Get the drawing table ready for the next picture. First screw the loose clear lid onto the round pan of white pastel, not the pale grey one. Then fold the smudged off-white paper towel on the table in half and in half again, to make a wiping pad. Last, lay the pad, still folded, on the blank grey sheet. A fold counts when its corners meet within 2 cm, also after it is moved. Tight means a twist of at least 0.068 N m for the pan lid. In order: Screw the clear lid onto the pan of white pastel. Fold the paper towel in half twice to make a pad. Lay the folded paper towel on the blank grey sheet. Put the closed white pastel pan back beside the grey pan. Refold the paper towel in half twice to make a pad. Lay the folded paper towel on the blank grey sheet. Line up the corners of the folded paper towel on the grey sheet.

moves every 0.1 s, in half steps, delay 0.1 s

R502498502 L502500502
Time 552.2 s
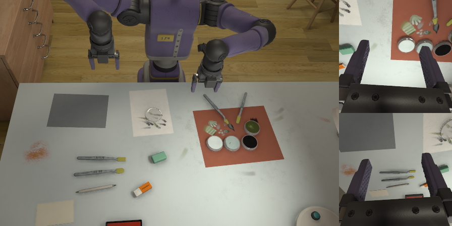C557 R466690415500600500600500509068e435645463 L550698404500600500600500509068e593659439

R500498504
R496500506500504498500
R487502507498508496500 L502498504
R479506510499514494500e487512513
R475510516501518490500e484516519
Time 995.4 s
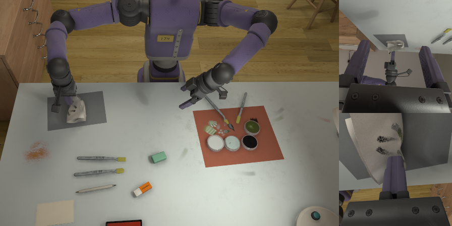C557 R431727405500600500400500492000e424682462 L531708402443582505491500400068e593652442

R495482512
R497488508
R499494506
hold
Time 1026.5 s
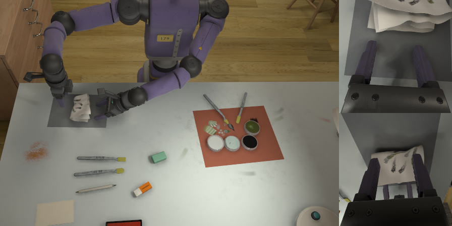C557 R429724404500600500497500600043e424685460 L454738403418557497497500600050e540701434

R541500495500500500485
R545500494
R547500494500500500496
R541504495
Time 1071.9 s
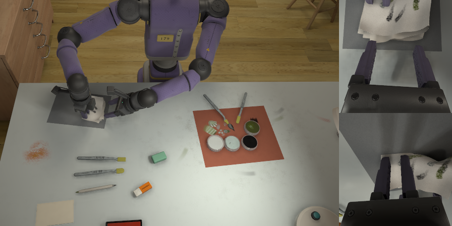C557 R445740400500600500516500599014e429695454 L465737405422562511514500599050e549700431

L502498504
hold
R502502504500500500504
R502500502
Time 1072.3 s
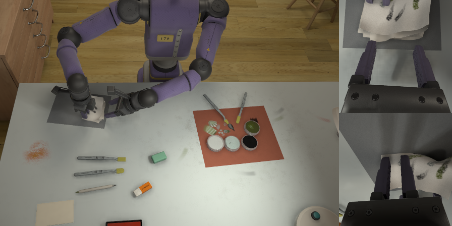C557 R445740400500600500516500599014e429695454 L465737405422562511514500599050e549700431

R502496502
R502492504
R502486504
R502482504
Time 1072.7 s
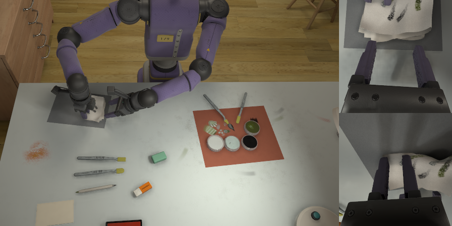C557 R446739400500600500516500599018e429694454 L465737405422562511514500599050e549700431

R502482502
R500482502
R496480504500498500516
R487478507498496500500
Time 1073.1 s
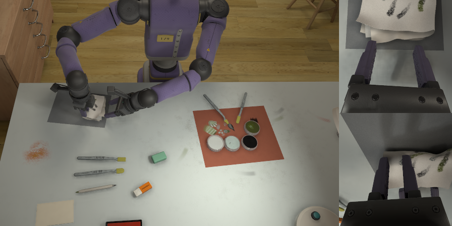C557 R445735400500600500516500599018e429693453 L465737405422562511514500599050e549700431

R479476510498494500534
R473474512500494502500
R471474512500494502516
R477480510500494500500
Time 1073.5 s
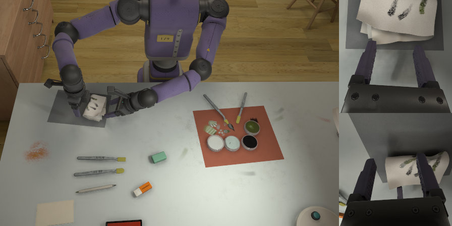C557 R440730401500600500511500599063e427689456 L465737405422562511514500599050e549700431

R487488507
R496494504
hold
hold
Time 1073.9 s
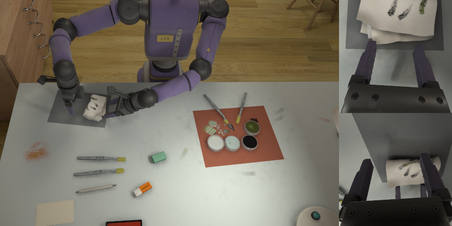C557 R437728402500600500509500600064e426689457 L465737405422562511514500599050e549700431

R506506504500502500493 L504498502500498500497
R510516505500504500475 L504498502500496502488
R514528505500508500500 L504498500500494504500
R518536506500512500485 L502498498500492504490
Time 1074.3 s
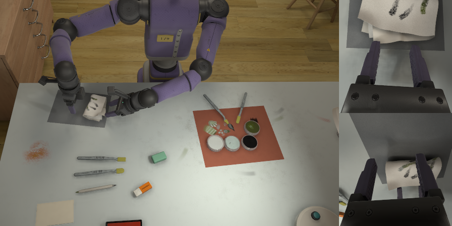C557 R438730402500600500512500599039e426690457 L465737404421561509512500599038e550700431

R518536504500512500500 L502498496500492504500
R514530503500508500500 L504500494500490504490
R510522503 L504498494500490504500
R508514503 L502498496500490504491
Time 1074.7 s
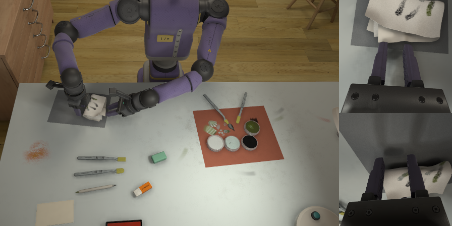C557 R441738402500600500519500598030e427692457 L465737402419558504505500600018e552701431

R506508503 L502498496500490504500
R504506502 L504498496499490506493
L502500498500492504500
R502502502 L498502498500494502500
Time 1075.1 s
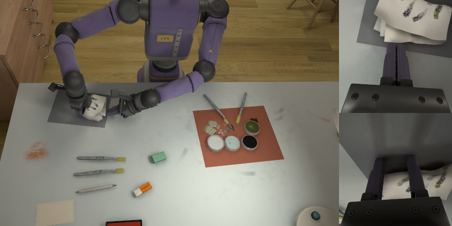C557 R442740402500600500519500598030e427693457 L466737401417555497497500600000e553702431

L496502500500496502500
L494502501
L496502502
L498500502
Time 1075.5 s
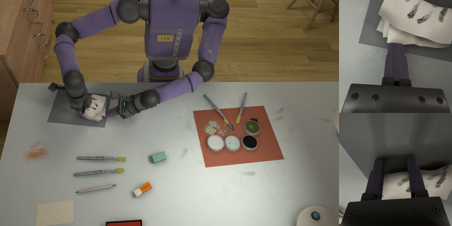C557 R442740402500600500519500598030e427693457 L464738400416555496495500600000e551703432

hold
hold
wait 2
L502498504
hold
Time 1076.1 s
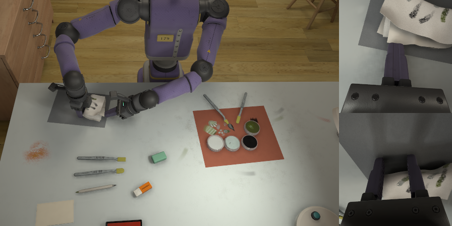C557 R442740402500600500519500598030e427693457 L464738400416555496495500600000e551703432

hold
L500498502
L496498502
L496498502
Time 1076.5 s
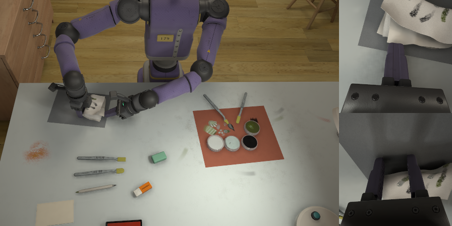C557 R442740402500600500519500598030e427693457 L463738400416555496495500600000e550703432

L496498502
L494498501
L494498501
L496498502
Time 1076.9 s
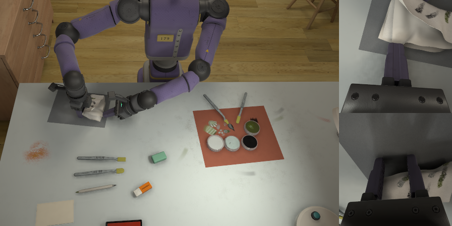C557 R442740402500600500519500598030e427693457 L462738399416555496495500600000e547703432

L494498501
L494498499
L496498500
L498498502
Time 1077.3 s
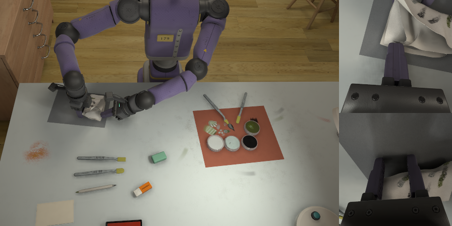C557 R442740402500600500519500598030e427693457 L460738399416555496495500600000e545702433

L498498502
hold
hold
hold
